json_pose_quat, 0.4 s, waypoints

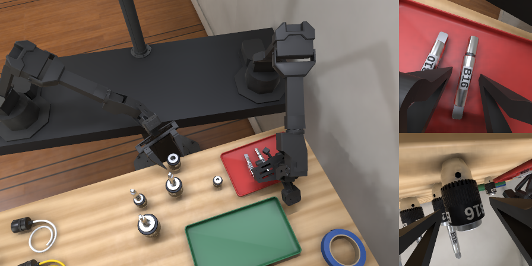R 369 90 61, 82 47 -33, -49 87 1, 66. L 411 384 20, -49 -12 -86, -23 97 0, 38. Camera 737 149 865, -49 4 -87, 15 99 -4
{"right": {"position": [0.369, 0.090, 0.061], "rotation": [0.558, -0.206, 0.790, 0.149], "gripper": 0.066}, "left": {"position": [0.411, 0.384, 0.020], "rotation": [0.261, 0.111, -0.958, 0.031], "gripper": 0.038}}

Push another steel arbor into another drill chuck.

{"right": {"position": [0.369, 0.091, 0.060], "rotation": [0.558, -0.207, 0.790, 0.149], "gripper": 0.060}, "left": {"position": [0.411, 0.384, 0.017], "rotation": [0.263, 0.110, -0.958, 0.031], "gripper": 0.016}}
